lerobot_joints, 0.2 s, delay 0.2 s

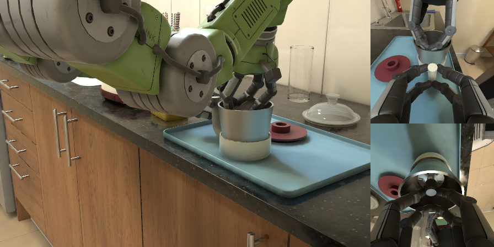R joints -13 -28 75 68 63 -127 -94, 470 -26 93, 14 35 -93, -93 37 0, 18, tips 19 -19 144, 18 15 144, -18 3 143, -18 -5 143. L joints 9 -5 48 55 115 -140 52, 478 53 73, -13 -85 -51, -99 15 0, 11, tips 19 14 146, 18 -13 147, -18 -7 144, -18 6 143. Torso joints 787. Base. Camera -192 -585 333, 65 70 -30, 73 -68 -1
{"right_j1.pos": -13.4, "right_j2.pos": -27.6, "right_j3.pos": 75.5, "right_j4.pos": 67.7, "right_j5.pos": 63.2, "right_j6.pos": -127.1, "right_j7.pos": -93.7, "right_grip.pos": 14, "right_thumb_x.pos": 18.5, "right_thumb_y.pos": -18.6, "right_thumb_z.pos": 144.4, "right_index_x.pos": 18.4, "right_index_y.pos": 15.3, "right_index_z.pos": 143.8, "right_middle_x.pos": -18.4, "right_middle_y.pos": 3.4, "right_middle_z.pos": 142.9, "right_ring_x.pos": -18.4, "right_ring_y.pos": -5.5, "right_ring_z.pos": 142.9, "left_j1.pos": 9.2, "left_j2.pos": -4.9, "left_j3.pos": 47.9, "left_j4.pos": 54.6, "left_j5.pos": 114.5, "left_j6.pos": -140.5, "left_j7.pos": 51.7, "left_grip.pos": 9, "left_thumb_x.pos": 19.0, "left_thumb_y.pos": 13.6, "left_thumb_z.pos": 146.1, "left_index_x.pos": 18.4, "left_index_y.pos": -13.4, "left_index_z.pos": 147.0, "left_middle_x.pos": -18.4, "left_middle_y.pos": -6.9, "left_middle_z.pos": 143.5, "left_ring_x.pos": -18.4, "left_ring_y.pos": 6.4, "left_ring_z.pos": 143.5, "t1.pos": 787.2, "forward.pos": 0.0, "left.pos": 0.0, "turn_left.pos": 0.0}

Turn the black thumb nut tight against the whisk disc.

{"right_j1.pos": -13.3, "right_j2.pos": -27.7, "right_j3.pos": 75.6, "right_j4.pos": 67.7, "right_j5.pos": 63.3, "right_j6.pos": -127.2, "right_j7.pos": -93.7, "right_grip.pos": 2, "right_thumb_x.pos": 18.5, "right_thumb_y.pos": 22.2, "right_thumb_z.pos": 116.1, "right_index_x.pos": 18.4, "right_index_y.pos": -36.6, "right_index_z.pos": 98.7, "right_middle_x.pos": -18.4, "right_middle_y.pos": -43.0, "right_middle_z.pos": 93.3, "right_ring_x.pos": -18.4, "right_ring_y.pos": 41.7, "right_ring_z.pos": 94.6, "left_j1.pos": 9.3, "left_j2.pos": -4.9, "left_j3.pos": 47.9, "left_j4.pos": 54.4, "left_j5.pos": 114.8, "left_j6.pos": -140.5, "left_j7.pos": 51.7, "left_grip.pos": 0, "left_thumb_x.pos": 18.8, "left_thumb_y.pos": 4.5, "left_thumb_z.pos": 143.0, "left_index_x.pos": 18.4, "left_index_y.pos": -1.5, "left_index_z.pos": 142.0, "left_middle_x.pos": -18.4, "left_middle_y.pos": 0.0, "left_middle_z.pos": 141.6, "left_ring_x.pos": -18.4, "left_ring_y.pos": 0.5, "left_ring_z.pos": 141.7, "t1.pos": 787.2, "forward.pos": -0.1, "left.pos": 0.0, "turn_left.pos": 0.0}
